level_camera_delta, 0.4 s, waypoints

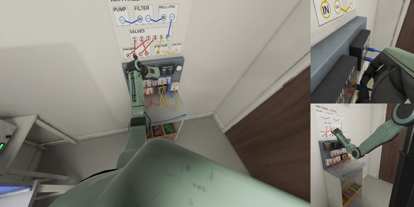R -22 547 706, -8 86 50, 99 0 17, 0, tips 20 44 127, 25 68 132, 8 54 76, -13 51 67. Base. Head -65 52. Camera 1625, 0 79 62, 100 0 0

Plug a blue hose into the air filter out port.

R494500508500500500501t505519487i503479486m500499501r500500500 B500500500 E501500
